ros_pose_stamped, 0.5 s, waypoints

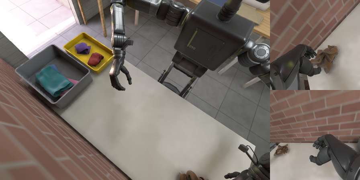R 475 -196 301, 13 78 -62, 99 -9 10, 35, tips 15 22 124, 21 72 125, 4 72 125, -13 73 122, -28 75 109. L 537 448 181, 17 3 -98, -96 22 -16, 48, tips 15 -15 124, 21 -78 125, 4 -78 125, -12 -79 122, -27 -81 109. Base. Camera 714 -11 892, -38 -20 -90, -60 80 7
right_pose: {position: {x: 0.4746, y: -0.1955, z: 0.3007}, orientation: {x: -0.649, y: -0.622, z: -0.352, w: 0.259}}
right_gripper: {position: 0.0348}
right_thumb: {thumb_x: 0.0149, thumb_y: 0.0223, thumb_z: 0.1242}
right_index: {index_x: 0.0211, index_y: 0.0721, index_z: 0.1253}
right_middle: {middle_x: 0.0040, middle_y: 0.0721, middle_z: 0.1251}
right_ring: {ring_x: -0.0127, ring_y: 0.0727, ring_z: 0.1219}
right_little: {little_x: -0.0280, little_y: 0.0748, little_z: 0.1095}
left_pose: {position: {x: 0.5371, y: 0.4476, z: 0.1811}, orientation: {x: -0.621, y: 0.779, z: -0.041, w: 0.077}}
left_gripper: {position: 0.0479}
left_thumb: {thumb_x: 0.0152, thumb_y: -0.0154, thumb_z: 0.1244}
left_index: {index_x: 0.0207, index_y: -0.0782, index_z: 0.1254}
left_middle: {middle_x: 0.0038, middle_y: -0.0784, middle_z: 0.1253}
left_ring: {ring_x: -0.0123, ring_y: -0.0788, ring_z: 0.1215}
left_little: {little_x: -0.0274, little_y: -0.0808, little_z: 0.1092}
base: {forward: 0.0000, left: 0.0000, turn_left: 0.000}

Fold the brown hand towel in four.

right_pose: {position: {x: 0.4738, y: -0.1949, z: 0.3017}, orientation: {x: -0.649, y: -0.622, z: -0.353, w: 0.259}}
right_gripper: {position: 0.0347}
right_thumb: {thumb_x: 0.0150, thumb_y: 0.0228, thumb_z: 0.1239}
right_index: {index_x: 0.0208, index_y: 0.0720, index_z: 0.1253}
right_middle: {middle_x: 0.0040, middle_y: 0.0720, middle_z: 0.1251}
right_ring: {ring_x: -0.0128, ring_y: 0.0733, ring_z: 0.1219}
right_little: {little_x: -0.0280, little_y: 0.0754, little_z: 0.1094}
left_pose: {position: {x: 0.5597, y: 0.4514, z: 0.1791}, orientation: {x: -0.507, y: 0.854, z: -0.037, w: 0.115}}
left_gripper: {position: 0.0425}
left_thumb: {thumb_x: 0.0152, thumb_y: -0.0172, thumb_z: 0.1244}
left_index: {index_x: 0.0207, index_y: -0.0761, index_z: 0.1254}
left_middle: {middle_x: 0.0038, middle_y: -0.0757, middle_z: 0.1253}
left_ring: {ring_x: -0.0123, ring_y: -0.0766, ring_z: 0.1215}
left_little: {little_x: -0.0274, little_y: -0.0795, little_z: 0.1092}
base: {forward: 0.0000, left: 0.0004, turn_left: 0.000}
